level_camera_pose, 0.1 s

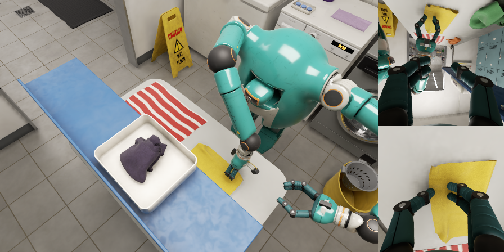R 219 959 398, -7 99 -8, -72 -10 -69, 23, tips 0 -21 146, 12 20 147, -12 20 146. L 339 774 245, -77 37 53, -56 0 -83, 40, tips 0 29 146, 12 -28 146, -12 -28 147. Base. Camera 1809, 2 83 55, 100 -2 0
R555740349493599492428490431023t500500500i500500500m500500500 L585693311423537553444500417040t500500500i500500500m500500500 B500500500

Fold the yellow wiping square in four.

R555741349493599492428490431024
